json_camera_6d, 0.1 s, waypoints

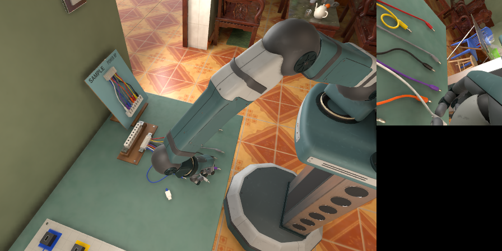R 55 181 722, 16 77 62, 76 -49 42, 0, tips 18 36 106, 20 55 108, 6 46 62. Base. Camera 704, 1 -62 -78
{"arm": {"position": [0.055, 0.181, 0.722], "rotation": [-0.629, -0.404, 0.664, 0.761, -0.493, 0.421], "gripper": 0.000, "thumb": [0.018, 0.036, 0.106], "index": [0.020, 0.055, 0.108], "middle": [0.006, 0.046, 0.062]}, "base": [0.000, 0.000, 0.000]}

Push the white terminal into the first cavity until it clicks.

{"arm": {"position": [0.051, 0.169, 0.718], "rotation": [-0.633, -0.402, 0.662, 0.763, -0.470, 0.444], "gripper": 0.000, "thumb": [0.018, 0.040, 0.105], "index": [0.020, 0.051, 0.105], "middle": [0.006, 0.045, 0.063]}, "base": [0.000, 0.000, 0.001]}
